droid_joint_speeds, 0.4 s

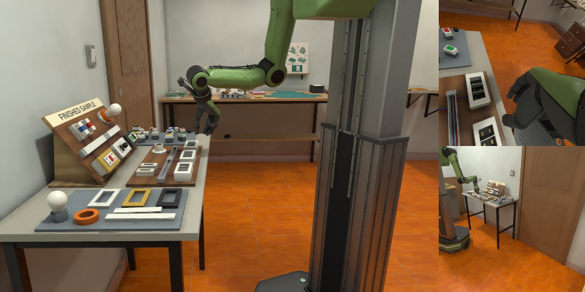R joints -7 19 101 -113 158, 312 -348 914, 27 -8 -96, -88 -43 -21, 32, tips 15 23 124, 24 71 125, 6 71 125, -10 40 66. Torso joints 910. Base. Camera 659 768 1200, -34 -90 -28, -94 35 -1

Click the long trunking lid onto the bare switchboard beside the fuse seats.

[-0.01, 0.00, 0.01, 0.01, -0.02, 0.66, 0.000, 0.000, 0.000, 0.000, 0.000, 0.000, 0.000, 0.000, 0.000, 0.000, 0.000, 0.000, 0.000, 0.000, 0.000, 0.435]
